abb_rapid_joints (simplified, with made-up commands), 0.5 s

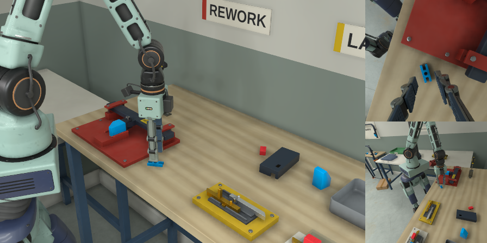R joints -39 23 -30 134 27 27 15, 362 75 52, 1 1 -100, 46 89 1, 40. Torso joints 395. Base. Camera 152 -938 667, 24 86 -45, 96 -28 -1
MoveAbsJ [-39.2,23.4,-29.6,134.5,26.8,26.9,14.7], v10, fine, tool0;
g_MoveTo 39.9;
Set_torso [395.4];
Set_base [0.0,0.0,0.0];

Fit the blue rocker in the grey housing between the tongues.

MoveAbsJ [-34.7,27.6,-24.5,134.6,31.6,22.4,10.3], v60, fine, tool0;
Set_base [-0.2,0.1,0.0];
